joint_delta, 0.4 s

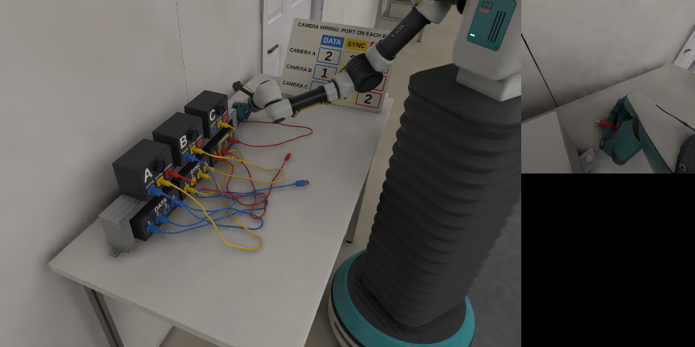R joints 15 25 57 -22 -54 121, 476 -578 -3, 50 -11 -86, -22 -97 0, 2, tips 18 34 106, 18 58 107, 6 43 67, -10 41 60, -22 40 54. Torso joints 452. Base. Camera 948 548 722, -37 -70 -62, -89 46 1

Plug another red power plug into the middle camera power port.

R465526630562406461498t500505498i501495498m500502497r500501497l500501497 B500500500
